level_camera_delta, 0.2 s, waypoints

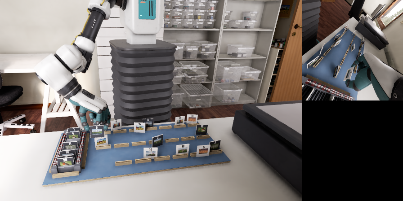R -173 345 575, 0 100 0, 99 0 14, 27, tips 15 17 124, 16 75 125, 7 44 68, -10 41 61, -21 40 56. Base. Camera 460, 1 39 92, 100 -2 0

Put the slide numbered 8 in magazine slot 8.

R439501511500496500485t500504499i500496499m500500500r500500500l501500500 B500500500
